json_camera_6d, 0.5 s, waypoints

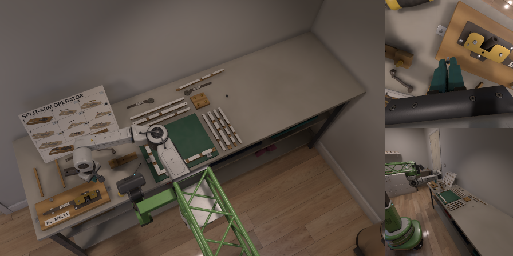R -472 244 1583, -3 50 86, -47 75 -45, 8. Base. Camera 2460, 4 -50 -86
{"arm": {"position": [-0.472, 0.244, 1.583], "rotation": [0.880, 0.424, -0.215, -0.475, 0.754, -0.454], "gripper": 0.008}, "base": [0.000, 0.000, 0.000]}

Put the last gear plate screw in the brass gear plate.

{"arm": {"position": [-0.525, 0.307, 1.571], "rotation": [0.943, 0.302, -0.138, -0.330, 0.809, -0.486], "gripper": 0.000}, "base": [0.000, 0.000, 0.000]}
